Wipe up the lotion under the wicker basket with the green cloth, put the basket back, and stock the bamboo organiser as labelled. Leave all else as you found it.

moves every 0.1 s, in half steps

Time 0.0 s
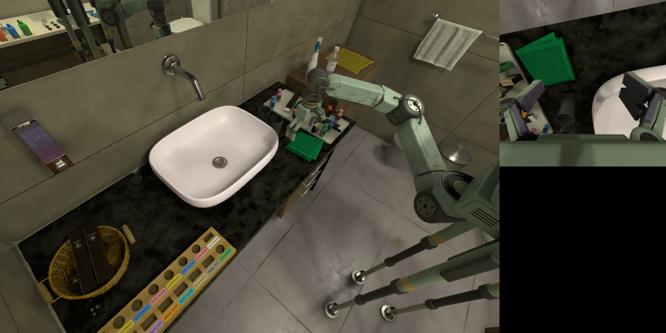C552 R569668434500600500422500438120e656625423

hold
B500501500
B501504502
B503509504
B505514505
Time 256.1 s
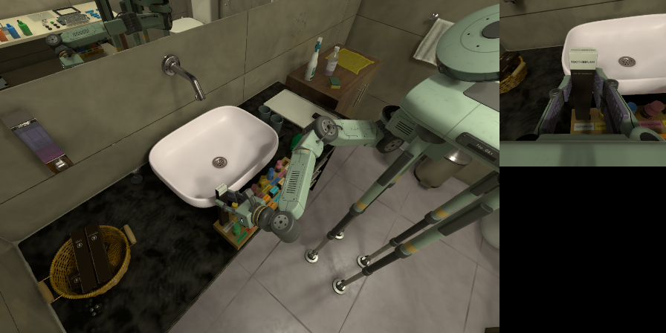C552 R491670348430542558567511573036e571633394

R499506513500498500500
R499504511
R500504504503500499500
R502506490508500502500
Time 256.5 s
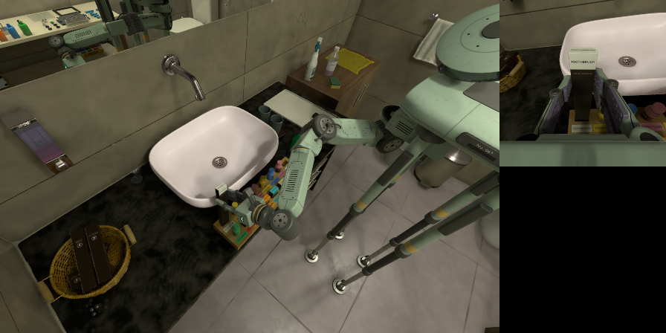C552 R491672350430542557567511574036e570632396

R506508483514500502500
R507508475518500504500
R508508473520500505500
R506512472520500505500
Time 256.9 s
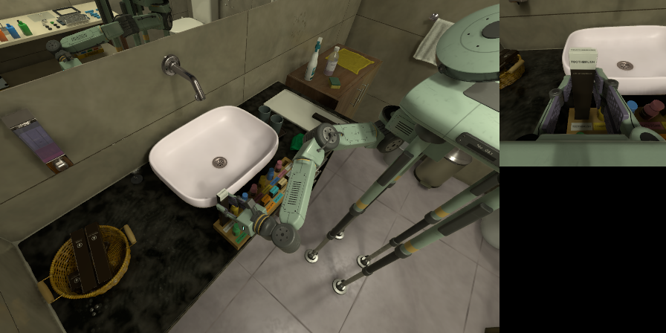C552 R492673345429533562567503575036e572636388

R505512476517500506500
R505516485
R503516495
hold
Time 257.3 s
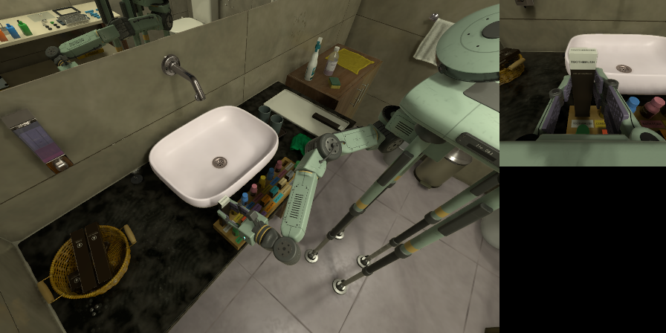C552 R493677342428526564567499575036e574640382

hold
hold
R500500500500500500513
hold
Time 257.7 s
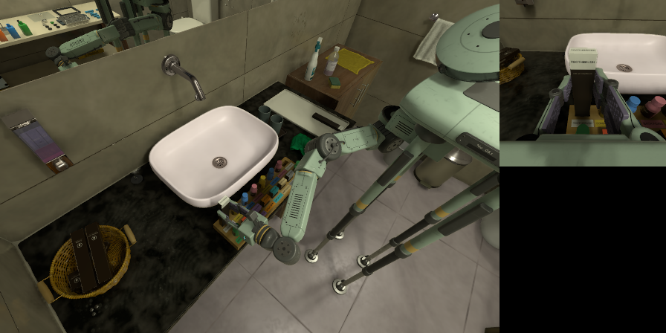C552 R493677342428526564567499575037e573640382

hold
hold
hold
hold
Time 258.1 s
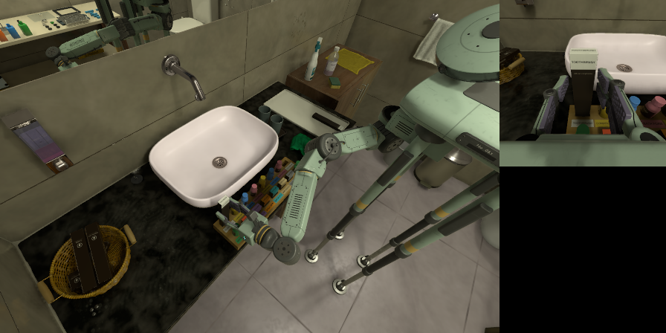C552 R493677342428526564567499575049e573640382

hold
hold
hold
hold
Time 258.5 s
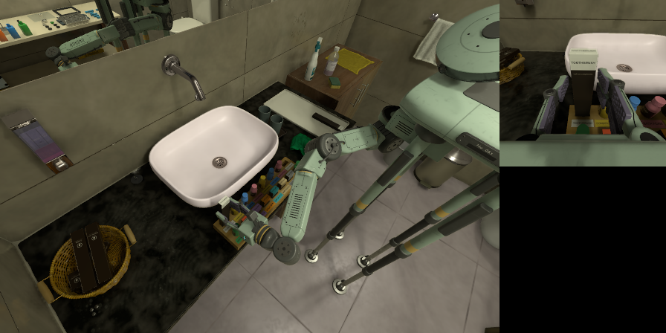C552 R493677342428526564567499575049e573640382

hold
hold
hold
R510490493497500496500
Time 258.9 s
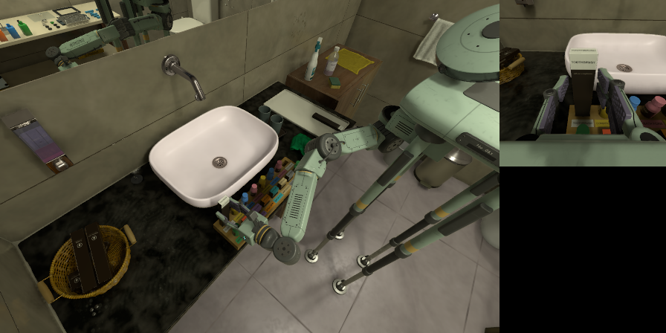C552 R493677342428526564567499575049e573640382

R524478487493500492500
R546460495487500485500
R562452509483498479500
R554462525493490477500
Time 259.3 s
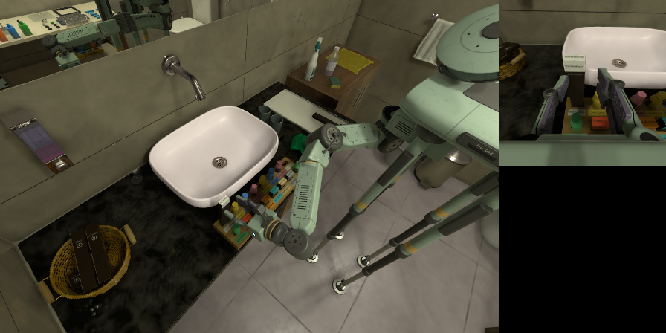C552 R502670341431539561566499575049e573632388

R540478537507482475500
R532490546514478475500
R531494552515476476500
R531496561515476476500
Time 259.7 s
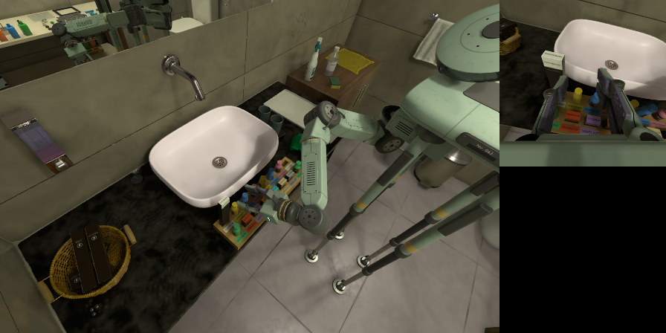C552 R510666350429546553551483584049e572622405

R530498567515476476500
R530502573517474477500
R533504581518474475500
R532506583516474475500e512492607
